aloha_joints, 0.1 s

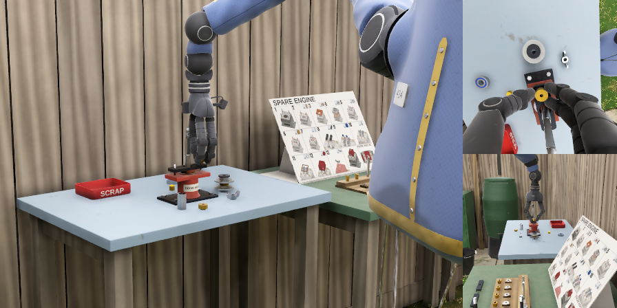R joints 23 119 -54 106 -57 19 -8, 355 -858 915, 0 3 -100, -19 98 3, 16, tips 0 -20 177, 15 17 179, -15 20 178. Torso joints 646. Base. Camera 773 1176 1322, -24 -95 -19, -97 24 1
[0.406, 2.074, -0.937, 1.856, -0.992, 0.337, -0.141, 0.10, 0.000, -0.020, 0.177, 0.015, 0.017, 0.179, -0.015, 0.020, 0.178, 0.646, 0.000, 0.000, 0.000]

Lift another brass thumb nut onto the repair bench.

[0.406, 2.074, -0.937, 1.856, -0.992, 0.337, -0.140, 0.01, 0.000, -0.015, 0.175, 0.015, 0.012, 0.177, -0.015, 0.018, 0.177, 0.646, 0.000, 0.000, 0.000]
